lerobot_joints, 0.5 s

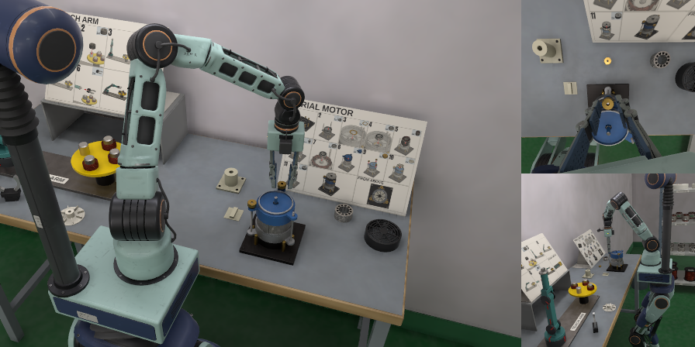R joints -18 33 -64 109 34 60 -75, 408 -232 176, 0 0 -100, 25 -97 0, 33. Torso joints 385. Base. Camera -639 -455 1057, 75 21 -63, 29 -96 3
{"j1.pos": -18.4, "j2.pos": 32.6, "j3.pos": -64.5, "j4.pos": 109.2, "j5.pos": 33.8, "j6.pos": 60.2, "j7.pos": -75.2, "grip.pos": 24, "t1.pos": 384.6, "forward.pos": 0.0, "left.pos": 0.0, "turn_left.pos": 0.0}

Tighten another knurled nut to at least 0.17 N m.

{"j1.pos": -8.6, "j2.pos": 24.9, "j3.pos": -49.3, "j4.pos": 109.4, "j5.pos": 22.7, "j6.pos": 55.5, "j7.pos": -129.3, "grip.pos": 24, "t1.pos": 384.9, "forward.pos": -0.2, "left.pos": 0.1, "turn_left.pos": 0.0}
